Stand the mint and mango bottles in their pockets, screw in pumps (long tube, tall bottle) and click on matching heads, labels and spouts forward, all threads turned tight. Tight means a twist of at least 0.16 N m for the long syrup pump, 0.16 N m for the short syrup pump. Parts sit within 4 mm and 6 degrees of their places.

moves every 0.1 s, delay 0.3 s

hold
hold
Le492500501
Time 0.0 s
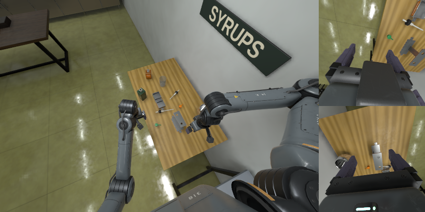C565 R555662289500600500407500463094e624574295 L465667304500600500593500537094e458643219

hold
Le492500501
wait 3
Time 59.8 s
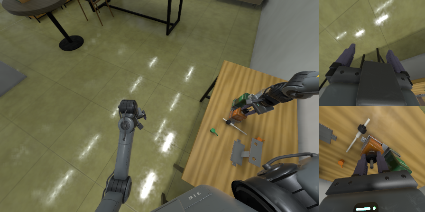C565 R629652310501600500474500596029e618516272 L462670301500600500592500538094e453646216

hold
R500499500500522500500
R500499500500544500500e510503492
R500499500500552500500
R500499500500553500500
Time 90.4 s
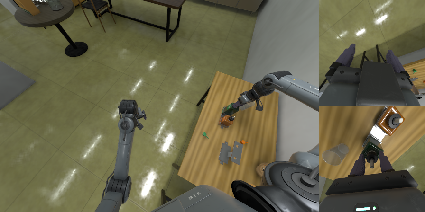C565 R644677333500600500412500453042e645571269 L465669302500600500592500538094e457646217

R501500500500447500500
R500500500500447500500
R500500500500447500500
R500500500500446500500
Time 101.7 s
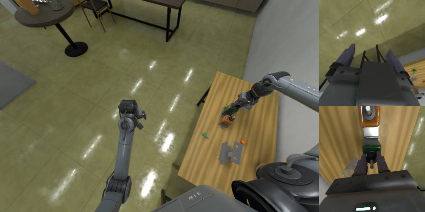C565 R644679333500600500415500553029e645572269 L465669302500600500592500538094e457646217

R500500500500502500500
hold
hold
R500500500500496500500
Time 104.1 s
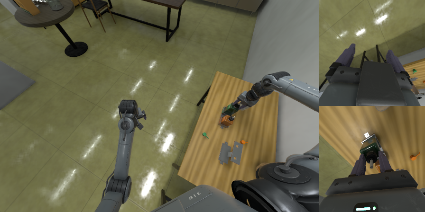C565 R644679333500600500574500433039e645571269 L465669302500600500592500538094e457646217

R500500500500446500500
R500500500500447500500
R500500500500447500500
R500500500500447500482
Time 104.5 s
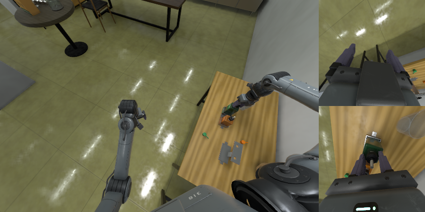C565 R644679333500600500600500508039e645571269 L465669302500600500592500538094e457646217

R500500500500447500500
R500500500500451500500
R500500500500469500500
hold
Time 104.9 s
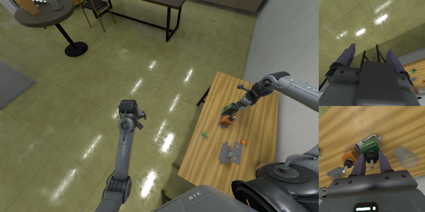C565 R644679333500600500564500577039e645571269 L465669302500600500592500538094e457646217

hold
hold
R500500500500500500500
hold
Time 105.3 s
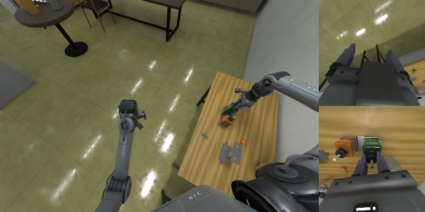C565 R644679333500600500531500595029e645571269 L465669302500600500592500538094e457646217

hold
R500500500500521500500
R500500500500542500500
R500500500500550500500
R500500500500550500500
R500500500500550500500
R500500500500550500500
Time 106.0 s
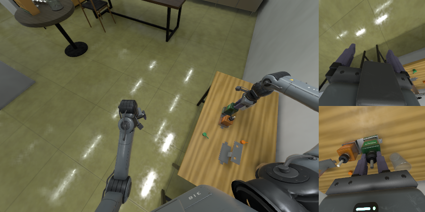C565 R644679333500600500558500581029e645571269 L465669302500600500592500538094e457646217

R500500500500551500500
R500500500500551500500
R500500500500551500500
R500500500500552500500
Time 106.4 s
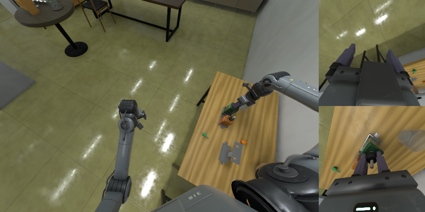C565 R644679333500600500598500519029e645572269 L465669302500600500592500538094e457646217

R500501500500552500500
R500501500500552500500
R500501499500552500500
R500500499500552500500
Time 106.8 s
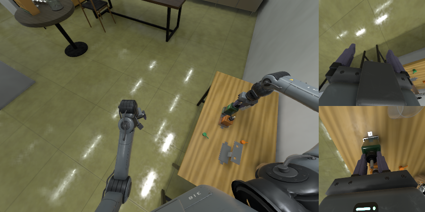C565 R644679333500600500579500439030e645572269 L465669302500600500592500538094e457646217

R500500500500551500500
R500500500500552500500
R500501500500552500500
R500501500500552500500
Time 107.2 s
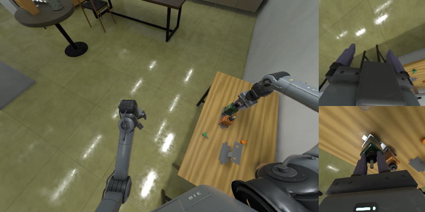C565 R644679333500600500515500401030e645572269 L465669302500600500592500538094e457646217

R500501500500552500500
R500500500500552500500
R500500500500552500500
R500500500500549500500
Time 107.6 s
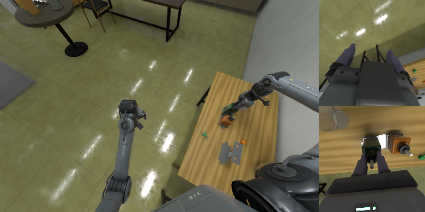C565 R644679333500600500451500413030e645572269 L465669302500600500592500538094e457646217

R500500500500530500500
R500500500500512500500
hold
hold
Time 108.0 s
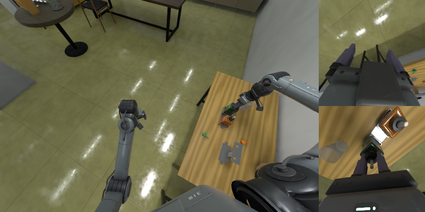C565 R644679333500600500405500469030e645572269 L465669302500600500592500538094e457646217

R500500500500519500500
R500501500500537500500
R500501500500543500500
R500501499500542500500
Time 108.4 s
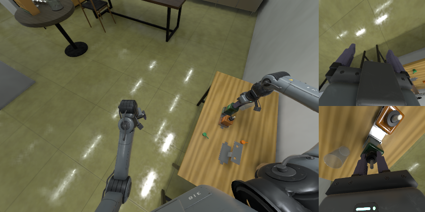C565 R644679333500600500402500479029e645572270 L465669302500600500592500538094e457646217

R500500499500527500500
R500500500
R500500500500503500500
hold
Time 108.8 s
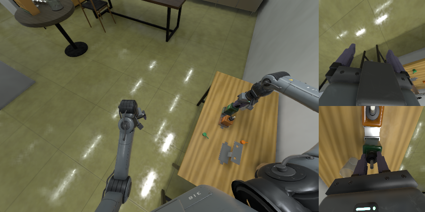C565 R644679333500600500408500539030e645572269 L465669302500600500592500538094e457646217

hold
R500500500500501500521
hold
hold
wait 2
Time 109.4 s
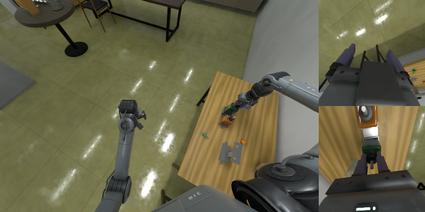C565 R644679333500600500409500542029e645572269 L465669302500600500592500538094e457646217

hold
hold
hold
R500486500
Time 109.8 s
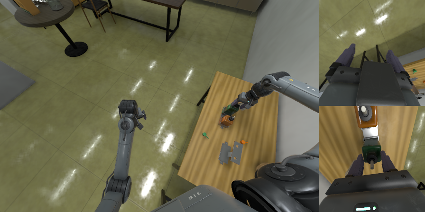C565 R644679333500600500410500543050e645572269 L465669302500600500592500538094e457646217

R501471498500499500500
R503463492500494500500
R504465484500489500500e504461486
R505482477500485500500
R506500474500482501500
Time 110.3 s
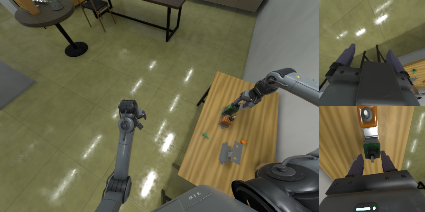C565 R645671332500600500409500541050e646567268 L465669302500600500592500538094e457646217

R506511472500481501500
R506514473500481500500
R506515473500481500500
R506515473500482500500
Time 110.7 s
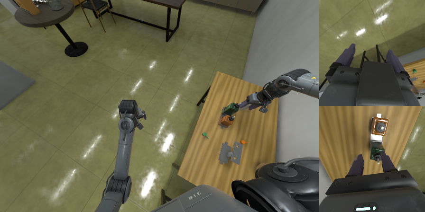C565 R647666321500600500401500514050e647550261 L465669301500600500592500538094e457646217

R507514473500482500500
R506515473500481500500
R506515473500481500500
R506515473500482500500
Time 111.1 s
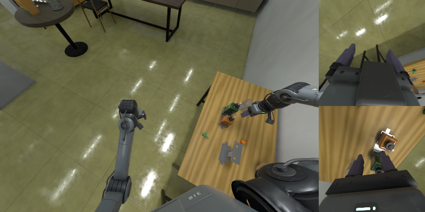C565 R649672310500600500401500489050e647547260 L465669302500600500592500538094e457646217

R506514473500482500500
R507514474500482500500
R507515473500482500500
R506515473500481500500
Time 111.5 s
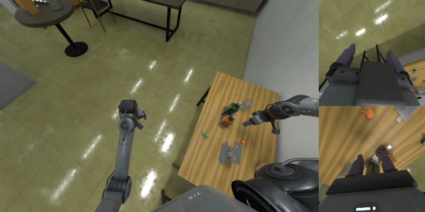C565 R652679298500600500408500462050e646544259 L465669302500600500592500538094e457646217

R506515473500481500500
R506514474500482500500
R506514473500482500500
R506515475500483500500
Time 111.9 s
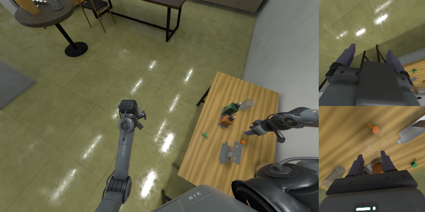C565 R655685286500600500422500437050e646545259 L465669302500600500592500538094e457646217

R505519479500486500500
R503521486500490500500
R501518493500495500500
R500513498
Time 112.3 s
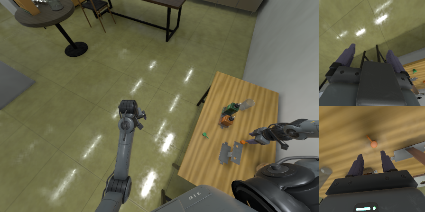C565 R658692275500600500442500419050e647547260 L465669302500600500592500538094e457646217

R500506500
hold
hold
hold
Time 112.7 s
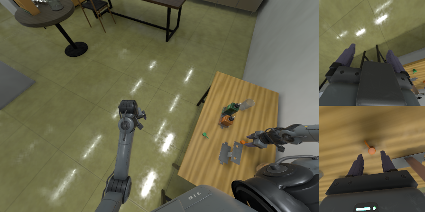C565 R658699272500600500447500415050e648555262 L465669302500600500592500538094e457646217

hold
R500510501
R500520501
R499524500500499500500
R500523499500499499470
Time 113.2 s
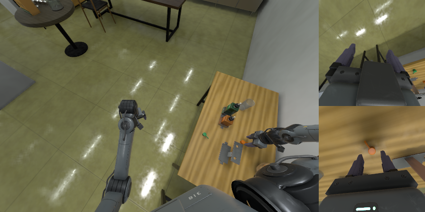C565 R658700273500600500447500415050e648556262 L465669302500600500592500538094e457646217

R500519500
R500514500
R500508500
hold
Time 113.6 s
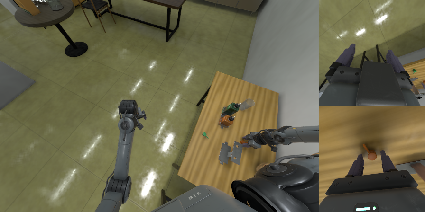C565 R658710273500600500448500415050e648566263 L465669302500600500592500538094e457646217

hold
hold
R500500500501500500493
R500500500501500500504
hold
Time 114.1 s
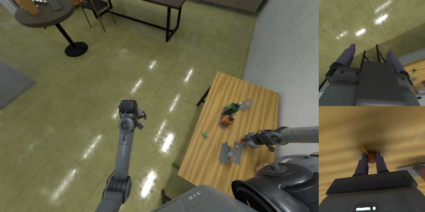C565 R658712273500600500448500415025e648568263 L465669302500600500592500538094e457646217

hold
R499486500500499500500
R499472501500497500500
R499470505500491500500
R496475508499484501500
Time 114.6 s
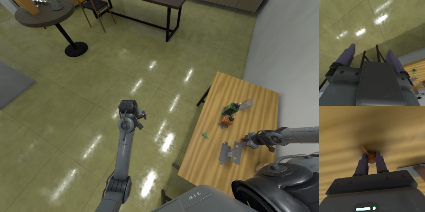C565 R658712273501600501448501415025e648568263 L465669302500600500592500538094e457646217

R493482509499482501500
R493488509500481500500
R494490509500481500500
R494490509500481500500
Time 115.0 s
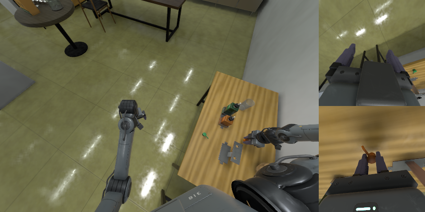C565 R657699275500600500463500407025e647555262 L465669302500600500592500538094e456646217

R494490509500481500500
R494490509500482500500
R494490509500482500500
R495490509500481500500
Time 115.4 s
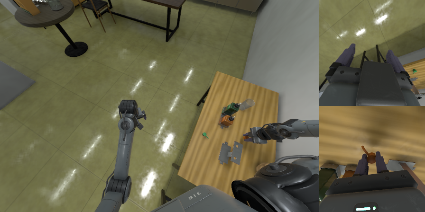C565 R654695278500600500488500401025e647552263 L465669302500600500592500538094e457646217

R494490509500481500500
R494490508500481500500
R494489509500482500500
R494490509500482501500
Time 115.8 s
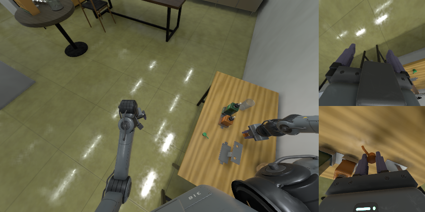C565 R652691282500600500517500401025e646548263 L465669302500600500592500538094e457646217

R494490509500481500500
R494490510500481500500
R494490509500481500500
R494490509500481500500
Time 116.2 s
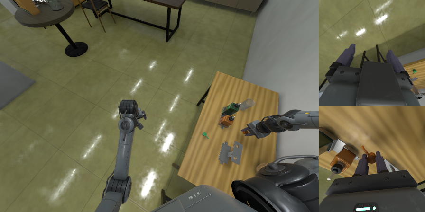C565 R649686286500600500544500410025e644544264 L465669302500600500592500538094e457646217

R494489509500482500500
R494490509500482500500
R494490509500481500500
R494490509500481500500
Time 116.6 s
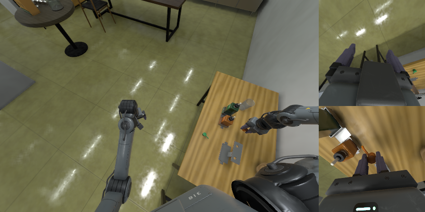C565 R646682290500600500568500427025e643541265 L465669302500600500592500538094e457646217

R494490508500482500500
R494490509500482500500
R494489509500481500500
R494490509500481500500
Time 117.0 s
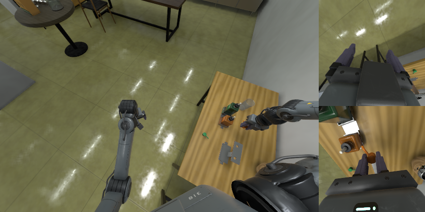C565 R643677295500600500588500452025e640536266 L465669302500600500592500538094e457646217

R494490509500481500500
R494490509500481501500
R494490509500482501500
R494490509500482500500
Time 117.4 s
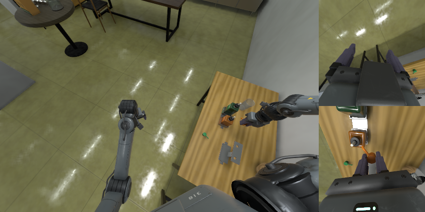C565 R641672299500600500598500479025e638533267 L465669302500600500592500538094e457646217

R494490509500481500500
R494489509500481500500
R495489509500482500500
R494490509500482500500
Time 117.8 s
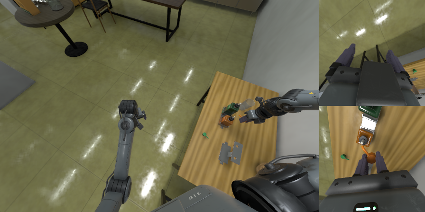C565 R638668302499600500600501504025e636530268 L465669302500600500592500538094e457646217

R494490509500481500500
R494491508500481500500
R494498509500482500500
R495508508500483500500
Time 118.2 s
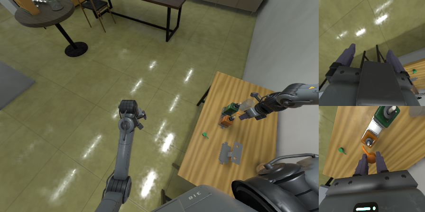C565 R635663307500600500593500536025e632526271 L465669302500600500592500538094e457646217

R496519505500488500500
R498525503
R499522500500498500500
R501514500
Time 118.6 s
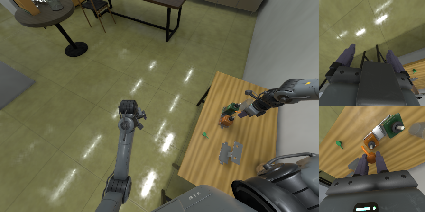C565 R633664310500600500581501559025e631529274 L465669302500600500592500538094e456646217

R500506501
hold
hold
hold
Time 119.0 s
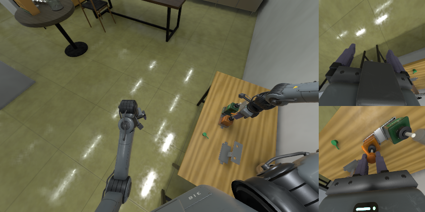C565 R633672310500600500579501562025e634535276 L465669302500600500592500538094e457646217

hold
R500502500501501500500
R500505500
R500508499
R500509500
R500509500
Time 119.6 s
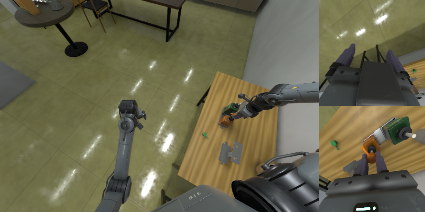C565 R633673311500600501579500561025e634536276 L465669302500600500592500538094e457646217

R500510500
R500511500
R500513500
R500515499
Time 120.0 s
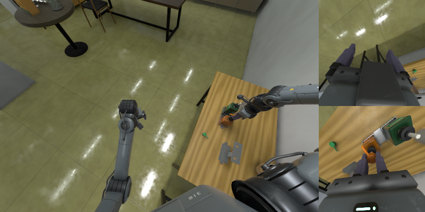C565 R633676311499600500579500561025e635538276 L465669302500600500592500538094e456646217

R500515499
hold
hold
hold
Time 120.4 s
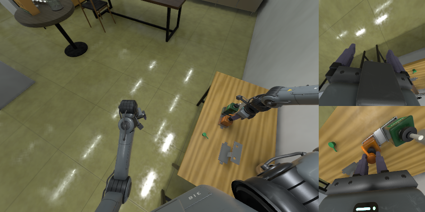C565 R633678311499600500579500561026e635540277 L465669302500600500592500538094e456646217

R500505498
R500501498
R500498499
R500497499
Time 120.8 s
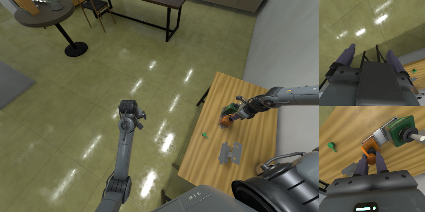C565 R633678311500600501579500561025e636540277 L465669302500600500592500538094e456646217

R500496500
R500497500
hold
hold
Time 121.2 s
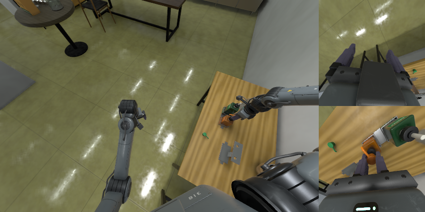C565 R633678310500600501579500561025e636540276 L465669301500600500592500538094e457645217

R500500500
R500501500500500500521
R500501500
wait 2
R500500500
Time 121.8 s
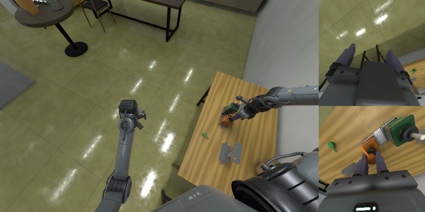C565 R633678310500600501579500561025e636540277 L465669302500600500592500538094e457646217

hold
hold
hold
R499486500
R496473498500500500504
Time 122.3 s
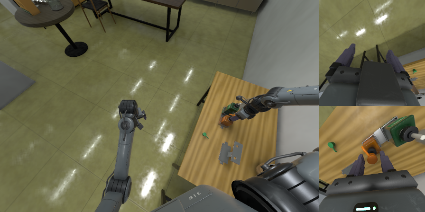C565 R633678310500600501579500561046e636540277 L465669302500600500592500538094e457646217

R485472491502500502500
R473480482503499503500
R465500477504499504500
R462519477505499505500
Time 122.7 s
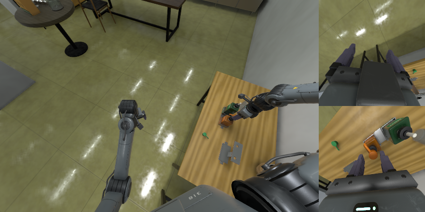C565 R631670310500600501579499561046e634534276 L465669302500600500592500538094e457646217

R461528477505499505500
R462529477505499504500
R462529476506499504500
R463528476506499504500
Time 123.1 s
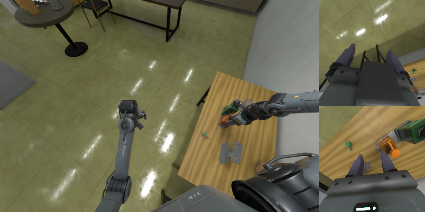C565 R614674299492599509578500562050e636534272 L465669302500600500592500538094e457646217

R464528477505499504500
R467528481504500504500
R476526487503500503500
R486523494
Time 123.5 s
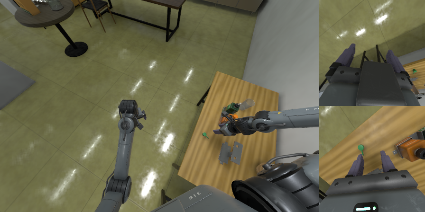C565 R597687289486598517577500564050e643551271 L465669301500600500592500538094e457646217

R494517499
R497511501
hold
R500501501
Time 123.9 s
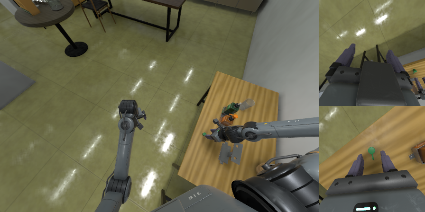C565 R590696285484597520577500563050e646564268 L465669302500600500592500538094e457646217

R501500501501500500500
hold
hold
hold
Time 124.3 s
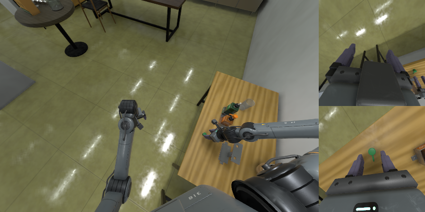C565 R590698285484597520577500564050e646568267 L465669302500600500592500538094e457646217

R498509501
R497519503
R496523503
R497523503499499501470
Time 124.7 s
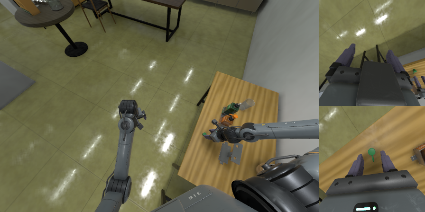C565 R590700286484597520577499564050e646570267 L465669302500600500592500538094e457646217

R498519503
R498514503500500500500
R499507501
hold
